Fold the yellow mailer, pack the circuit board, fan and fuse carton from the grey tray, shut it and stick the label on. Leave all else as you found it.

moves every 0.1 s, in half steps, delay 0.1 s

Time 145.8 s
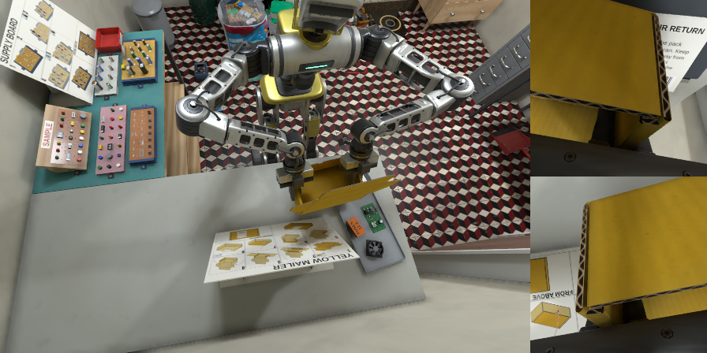C572 R530702297512585448597500523009e454638339 L584701307512585448597500523009e643645362

B500500439
B500500443
R502500499 B500500447
B500500452
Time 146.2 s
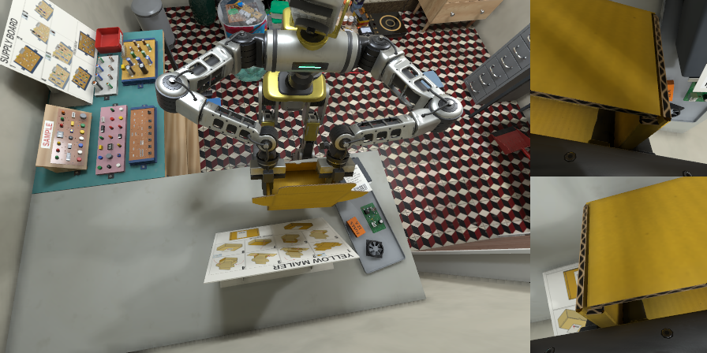C572 R506702301502585447600500504009e440638357 L561701302502585447600500504009e630645344

B500500457
L501500502 B500500462
B500500467
B500500473
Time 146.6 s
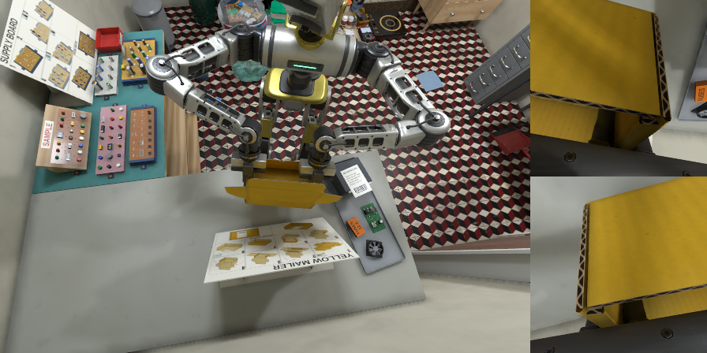C572 R490702307495585447600500491009e432638371 L545701300495585447600500491009e619645333

B500500479
R502498499 B500500484
L503500500 B500500489
hold
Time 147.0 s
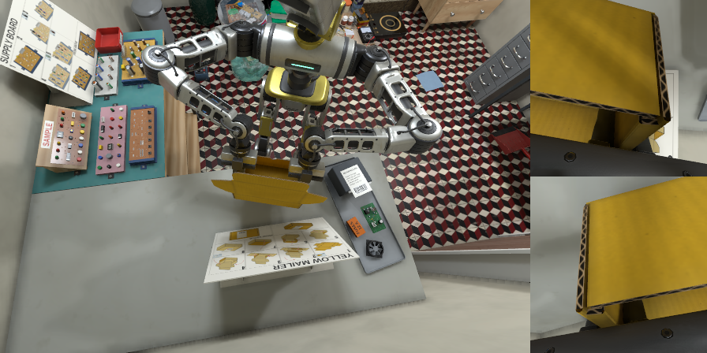C572 R482702311491585448599500484009e429638379 L536701301492585447599500484009e612645328

hold
hold
hold
R496508498 L497508500
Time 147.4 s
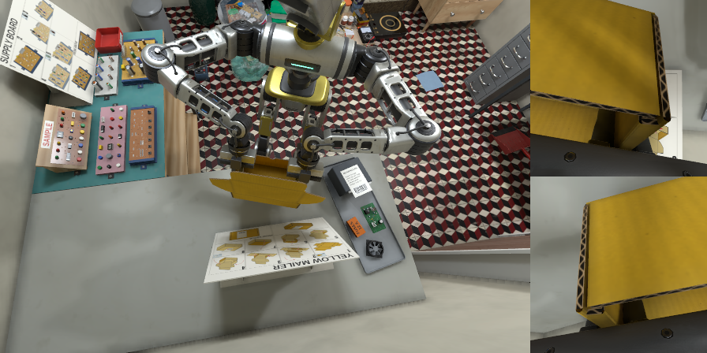C572 R482702312491585448599500483009e429638380 L536701301491585447599500483009e612645328

R495520497 L493520498
R488538492498498501500 L489538496502498499500
R483552489498496501500 L485552494502496499500
R478564487498496501500 L481564495502496499500
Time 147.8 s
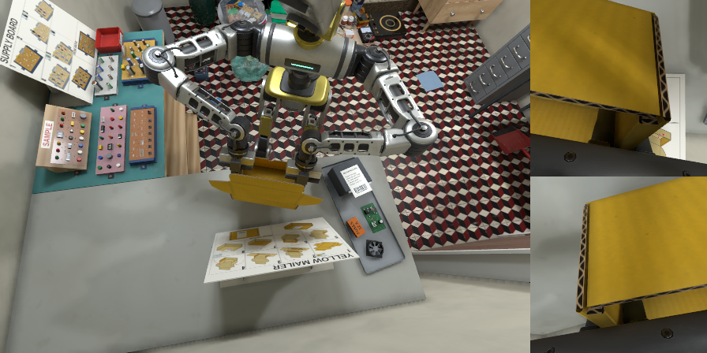C572 R480706311491585448599501484009e428640379 L534706300492585447599500484009e610647327

R477566485498496501500 L479568494
R478564487498496501500e497528497 L479566494500496500500e470532492
R481558487e499524498 L482558494e470528499
R484550490498498501500e499522498 L485548494502498499500e477526498
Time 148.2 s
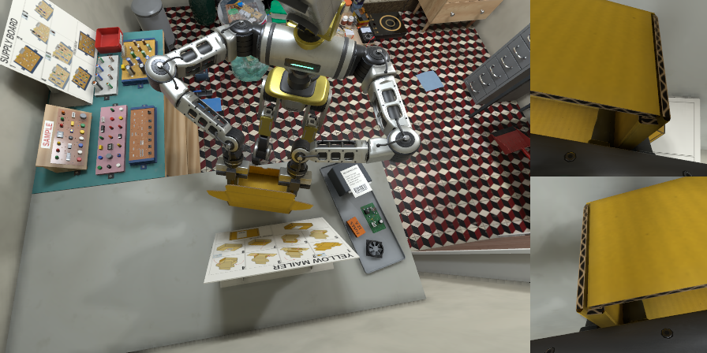C572 R475720308493585447599501487009e427648379 L530720299493585447599500487009e603655325

R487538490 L489540496502498499500e479524500
R492526494498498501500 L493528498e487516500
R496518498 L496520501e490512501
R497512500 L497512500e494504500
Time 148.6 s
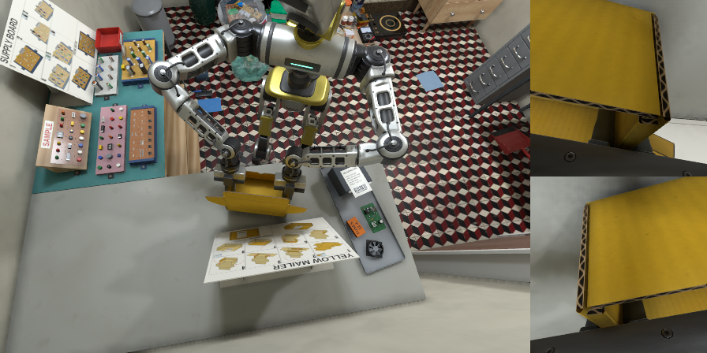C572 R473729306493585447599501488009e428651378 L527729298494585447599500488009e599660325

R499504498 L500504500
L500504500
hold
hold
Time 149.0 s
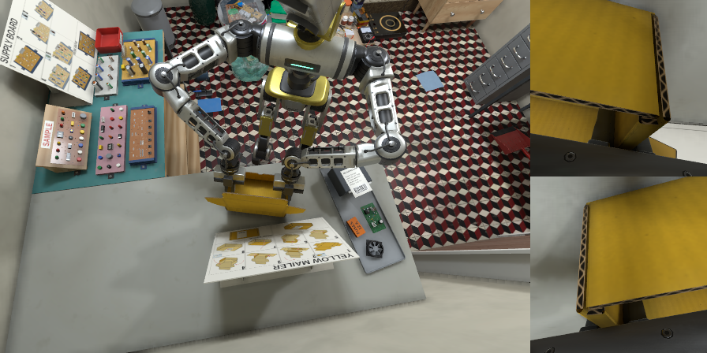C572 R472731306493585448599501488009e428653378 L527730298494585447599499488009e599661325

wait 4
R502498499499500498519 L500502500498498501519
R502496499 L500500500
R500492500 L500494500
R498482501501500502500 L501482504502500499500
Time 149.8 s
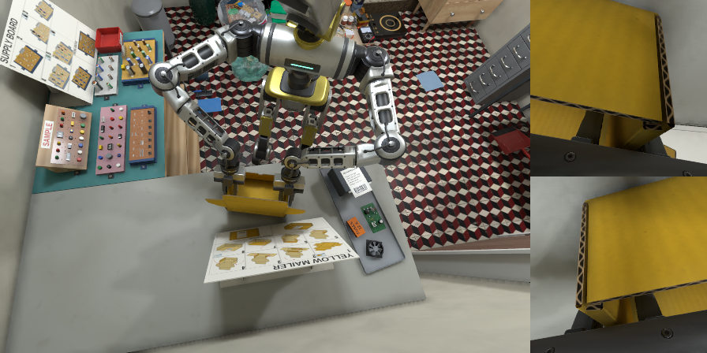C572 R473730306494585447599500488028e428652378 L527730298494585447599500489028e598661325

R500452516514500498500 L504450520516500497500
R502422530529500497500 L507420536529500497503
R501408536533496496500 L515412540534500497500
R497418534531492497500e498474510 L530426532533496499505e531458506
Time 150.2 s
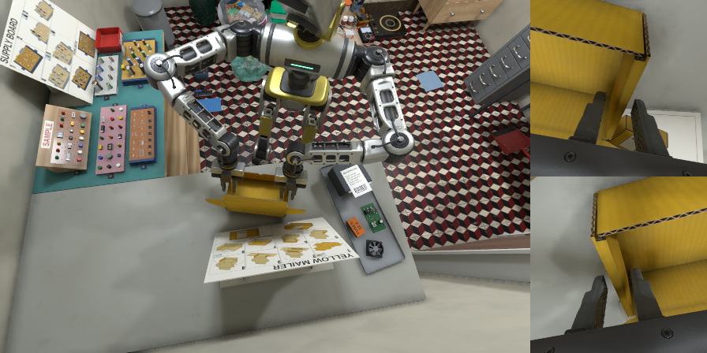C572 R473718310495591459599500489028e427646380 L528718303496591459599500489031e601655325

R482442523524484498500e493470519 L561458511524490498500e556472511
R469464513516476497500e489476525 L592486491516486500506e581492516
R464472507509472498500e483490527 L608500483513484503500e591502528
R464476507509470498500 L607500481511482501506
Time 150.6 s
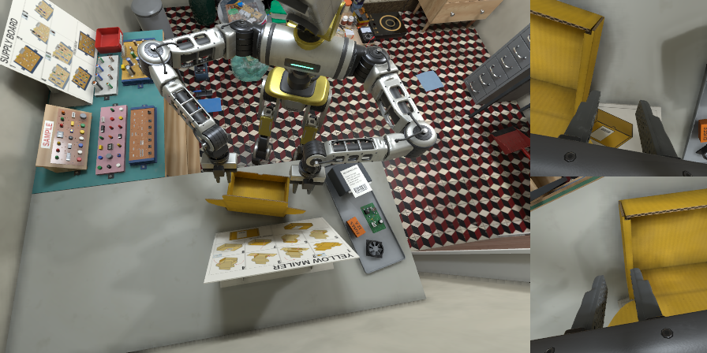C572 R468706314501596473600499503028e425639384 L543710304498597474600501497042e613650327

R462476508510470499500 L607502481511482501500
R462476508510470499500 L608502483511482501505
R464474507507472499500 L608500483511482501500
R464474507507472499500 L605500482513482500506
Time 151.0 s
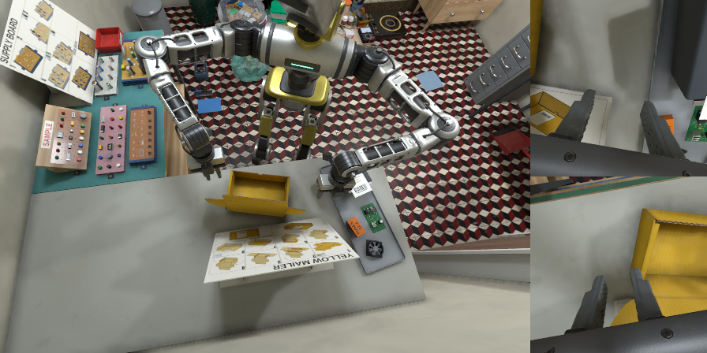C572 R460701316508598481597497525028e422639389 L566710301499598483599502510053e632651335

R462476508510470499500 L605500482513482500500e554496543
R462476508510470499500e500494503 L607502481511482501505
R464474507507470499500 L607500481511482501500
R464474507507472499500 L607500481511484501506
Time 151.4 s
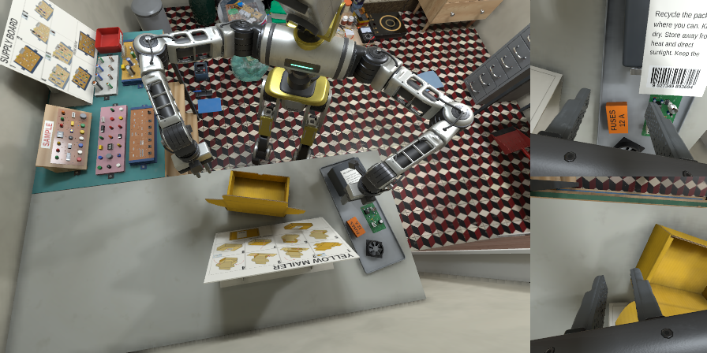C572 R452695317512599489589494545028e421639391 L589710296500600491597502524064e644651345

R462478508510472499500 L605500482511484501500
R464478507510472499500 L598500483510484499500
R477484504506482500500 L563500491507490499500
hold
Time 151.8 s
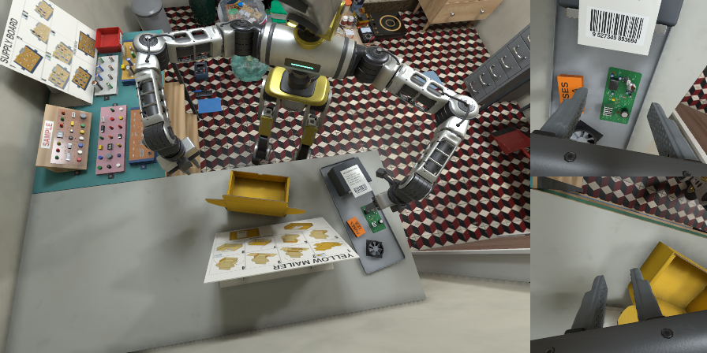C572 R445690319514599498578490561028e421638391 L611710293500600500594500535070e651652352

R500500500
hold
hold
hold
L499500498
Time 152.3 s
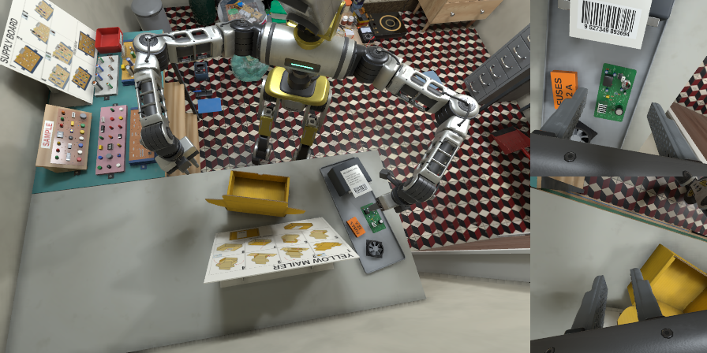C572 R444690319514599498578490562028e421638390 L612710293500600500594500535070e652652353

hold
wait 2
L507534474
L511570451
L511592457
